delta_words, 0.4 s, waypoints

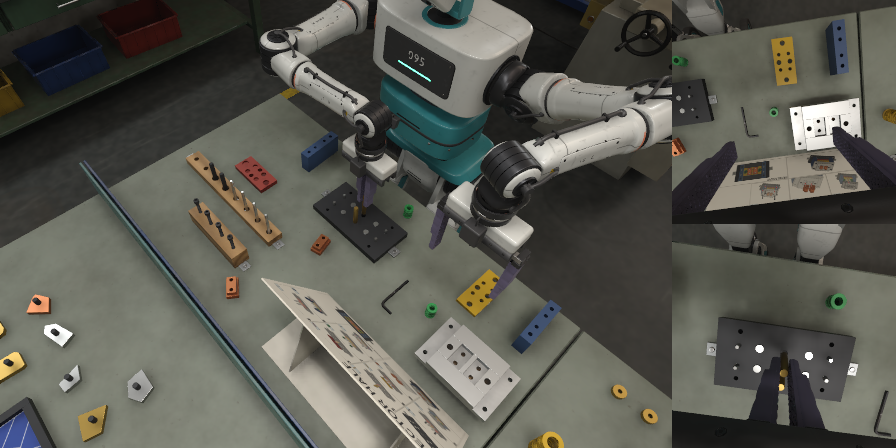R 78 895 709, 0 100 0, 67 0 -74, 11. L 239 722 419, 0 100 0, 67 0 -74, 128. Base. Camera 983, 1 82 58, 100 -1 0

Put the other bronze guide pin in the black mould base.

R down 4 tipaway 0 close 11 L right 0 B500500500
